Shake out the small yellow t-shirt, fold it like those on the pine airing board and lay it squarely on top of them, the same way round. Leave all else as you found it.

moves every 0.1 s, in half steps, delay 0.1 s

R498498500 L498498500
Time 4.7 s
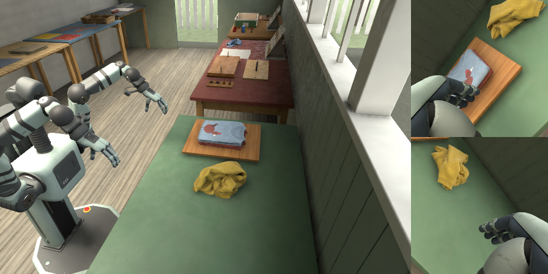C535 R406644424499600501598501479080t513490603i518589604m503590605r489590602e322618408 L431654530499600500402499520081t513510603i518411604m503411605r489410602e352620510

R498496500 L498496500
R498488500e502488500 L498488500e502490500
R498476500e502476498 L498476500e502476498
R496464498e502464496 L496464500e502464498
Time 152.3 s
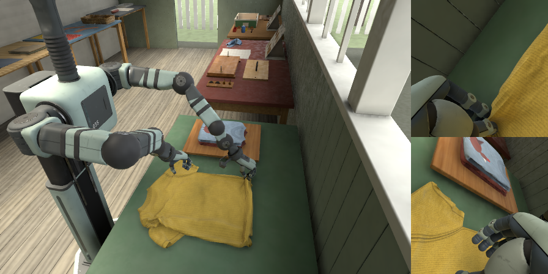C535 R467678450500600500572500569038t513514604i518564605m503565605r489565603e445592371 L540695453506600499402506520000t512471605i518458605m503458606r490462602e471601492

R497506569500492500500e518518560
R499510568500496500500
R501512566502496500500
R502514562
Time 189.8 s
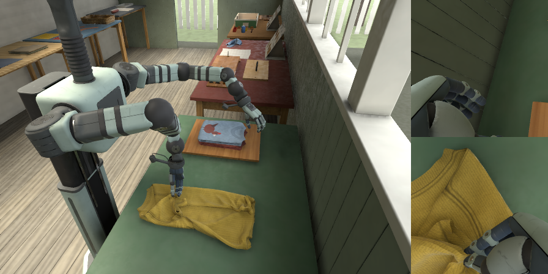C535 R462690425495563422504578563000t512534604i518542605m503539606r489538602e462588406 L550661499517599496433514573044t513489604i518432605m503432605r490432602e466610547

R497506510498500500500t505533480i497478488e501522508
R499504506498500500500t504524488i498486493m501495496r500504500
Rt502505497i499501498m500508500r500509500
Rt501490500i500512500m500513500r500515500
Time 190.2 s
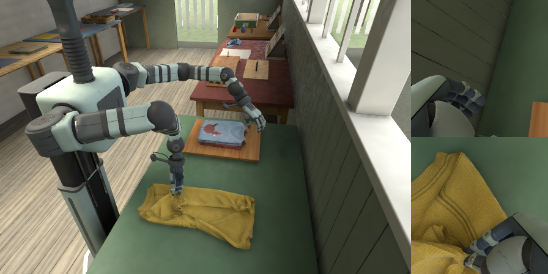C535 R461692428495562421504579561000t512534604i518542606m503539606r489539602e462591408 L550660499517599496433514573044t513489604i518432605m503432605r490432602e466610547

Rt501487501i500515500m500513500r500511500
Rt501485501i500513499m501513499r500508500
Rt500493501i500505500m501506500r500505500
Rt500498500
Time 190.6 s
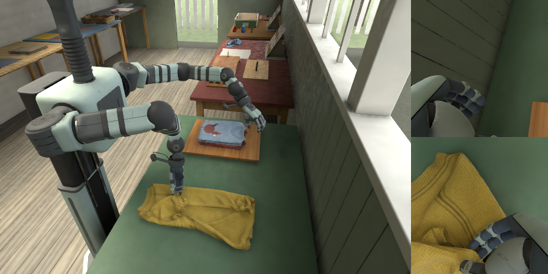C535 R461692428495561421504579561017t513524604i518556605m503553605r489552602e462591408 L550661499517599496433514573044t513489604i518432605m503432605r490432602e466610547

hold
Rt500501500i500498500
Ri500499500
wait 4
R498498496
hold
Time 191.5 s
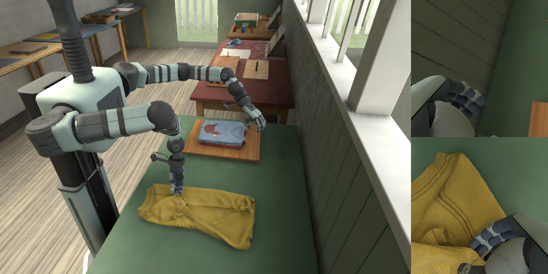C535 R461692428495561421504579561020t513523604i518556605m504556605r489556602e462591408 L550661499517599496433514573044t513489604i518432605m503432605r490432602e466610547

R498500496
hold
hold
R499492512506502499500
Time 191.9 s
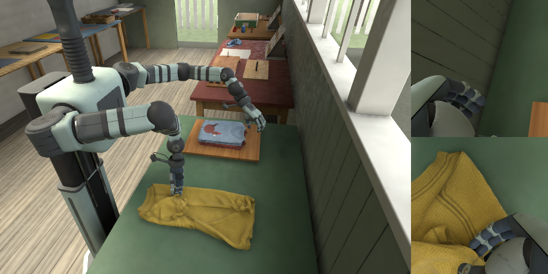C535 R461692427495561421504579561020t513523604i518556605m504556605r489556602e462591408 L550661499517599496433514573044t513489604i518432605m503432605r490432602e466610547

R501484526512504499500
R501476528516506498500
R500472522520506498500
R503468508524510496500
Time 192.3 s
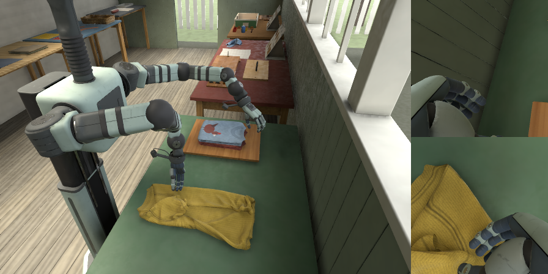C535 R462688433493568427507573568020t513523604i518556605m504556605r489556602e462589406 L550661499517599496433514573044t513489604i518432605m503432605r490432602e466610547

R504466496528514495500
R507464489532514495500
R509462489531514493500
R511464487529512493500e487488413
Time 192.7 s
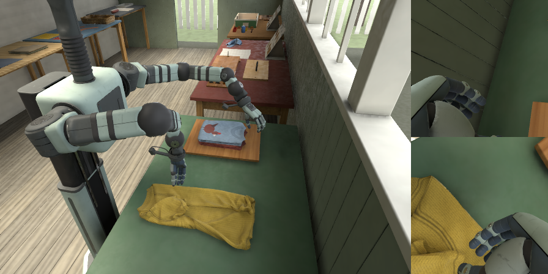C535 R464682432490583445517556581020t513523604i518556605m504556605r489556602e462583391 L550661499517599496433514573044t513489604i518432605m503432605r490432602e466610547

R513466487526512495500e484494417
R513472485522510496500e483500429
R511478485518508496500
R505488489510504499500
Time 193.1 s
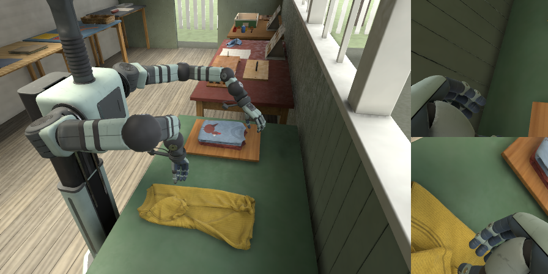C535 R467675430490592461526540588020t513523604i518556605m504556605r489556602e459581373 L550660499517599496433514573044t513489604i518432605m503432605r490432602e466610547

hold
hold
hold
R504500481504502498500t500498500i500502500m500502500r500503500
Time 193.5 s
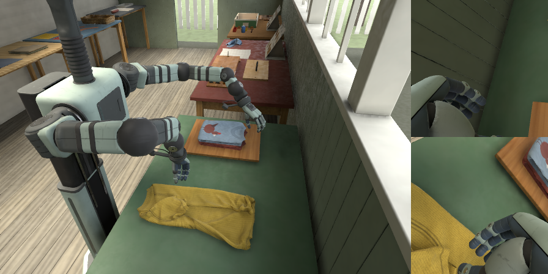C535 R468674430489593464527538589020t513523604i518556605m504556605r489556602e458581369 L550661499517599496433514573044t513489604i518432605m503432605r490432602e466610547

R514500462508506497500t500494500i500506500m500506500r500506500
R523498447510508497500t500491500i500509500m500509500r500509500
R528498441512508495500t500492500i500508500r500508500
R536498436512508495500
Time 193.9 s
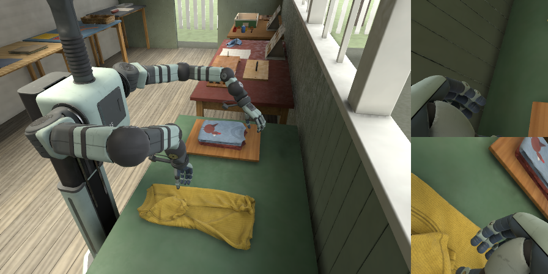C535 R472674422490595470531532589033t513516604i518562605m504563605r489563602e454582361 L550661499517599496433514573044t513489604i518432605m503432605r490432602e466610547

R541498431514510495500m500502500
R547496429516512494500
R553498424515512492500
R559498424515510492500e463524454
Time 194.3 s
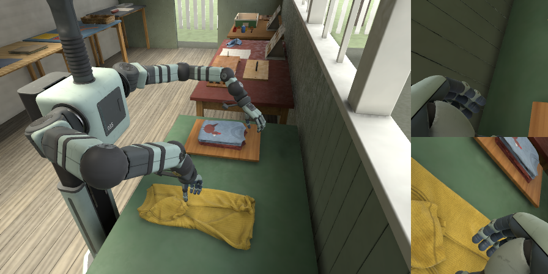C535 R482674407492598480540521589039t513513604i518566605m503566605r489566602e445584347 L550661499517599496433514573044t513489604i518432605m503432605r490432602e466610547

R561500427517510492500
R565504429515510492500
R568508433513508493500
R568510439513506493500
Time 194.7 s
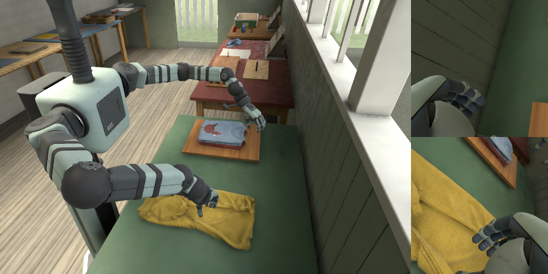C535 R496675391496600492547509588040t513513604i518566605m503566605r489566602e439588339 L550660499517599496433514573044t513489604i518432605m503432605r490432602e466610547

R565514445513506491500
R561514452511506491500
R556514456509504493500
R547512465508504495500
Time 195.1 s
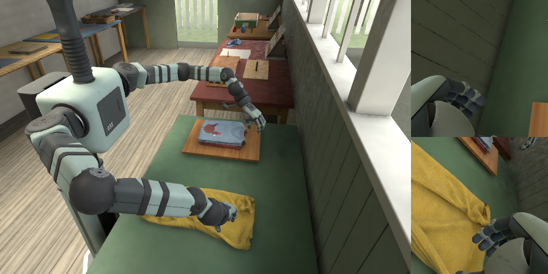C535 R510679380501600502551498586040t513513604i518566605m503566605r489566602e440594340 L550661499517599496433514573044t513489604i518432605m503432605r490432602e466610547

R538510474508504495500
R521504486
hold
R498498500
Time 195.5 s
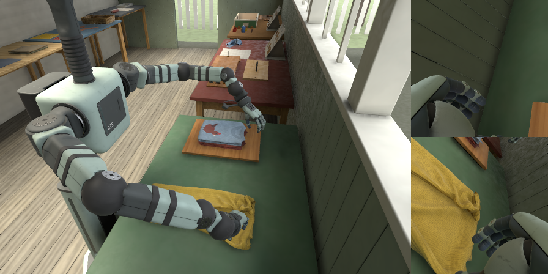C535 R517681375504600506553493585040t513513604i518566605m503566605r489566602e443598343 L550661499517599496433514573044t513489604i518432605m503432605r490432602e466610547

hold
R498500500t500502500i500498500m500498500r500498500
R502508498500498500500t500505500r500497500
R508516497t501516498i500491499m500495499
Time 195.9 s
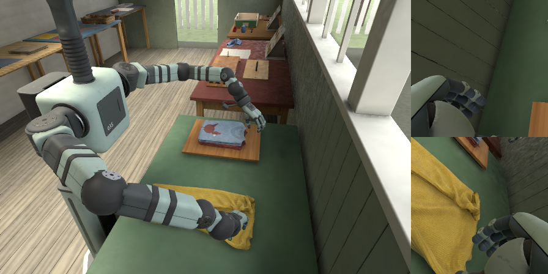C535 R518681375504600506553493585038t513514604i518565605m503565605r489565602e443598343 L550661499517599496433514573044t513489604i518432605m503432605r490432602e465610547

R510526497502498500500t500501500i500499500m500499500
R510532495502496498500i499500500m500499500
R508538497i500503500
R506540497i500501500
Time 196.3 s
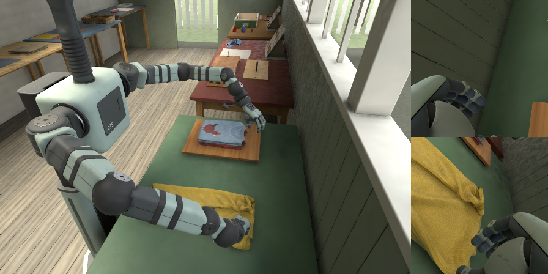C535 R520687374504600507550492586032t513518604i517562605m504563605r489563602e446603347 L550661499517599496433514573044t513489604i518432605m503432605r490432602e466610547

R502542498500498500500
R500542500
R498538500
R498528500
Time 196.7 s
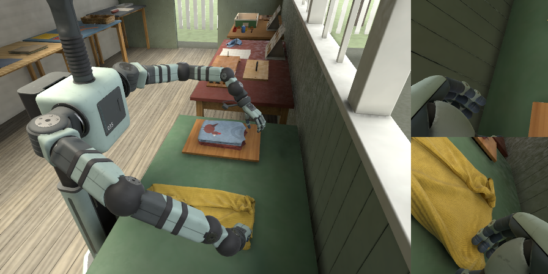C535 R521697374504600507549492587034t513516604i518563605m504563605r489563602e449611352 L550661499517599496433514573044t513489604i518432605m503432605r490432602e465610547

R496514500
R496504498
hold
hold
